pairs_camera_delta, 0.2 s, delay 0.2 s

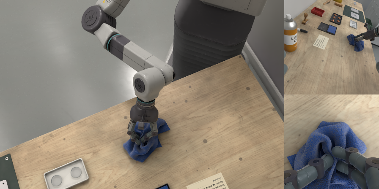R -3 155 1241, -9 82 56, -99 -13 3, 0, tips 0 -6 142, 12 8 145, -12 12 146. L 514 21 991, -78 55 29, -54 -83 12, 126, tips 0 75 145, 12 -74 147, -12 -74 147. Camera 2125, -5 -40 -91

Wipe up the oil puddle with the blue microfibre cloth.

R: position x=+9 y=-16 z=+12 rotation rx=+0.1 ry=+0.0 rz=+0.0 thumb thumb_x=+0 thumb_y=+17 thumb_z=-9 index index_x=+0 index_y=-17 index_z=-8 middle middle_x=+0 middle_y=-17 middle_z=-7 | L: position x=+0 y=+0 z=+0 rotation rx=-0.1 ry=+0.0 rz=+0.0
